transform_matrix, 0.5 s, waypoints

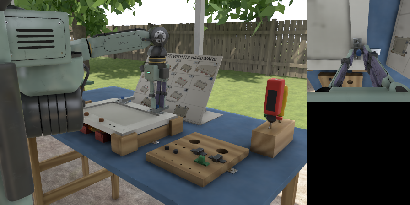R 708 175 102, 0 0 -100, 100 0 0, 26. Base. Camera 12 -501 360, 69 68 -26, 70 -71 0
matrix: -0.003 1.000 -0.002 0.708 1.000 0.003 0.002 0.175 0.002 -0.002 -1.000 0.102; gripper: 0.026
base: 0.000 0.000 0.000

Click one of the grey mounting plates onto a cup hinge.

matrix: -0.003 1.000 -0.002 0.692 1.000 0.003 0.003 0.133 0.003 -0.002 -1.000 0.126; gripper: 0.041
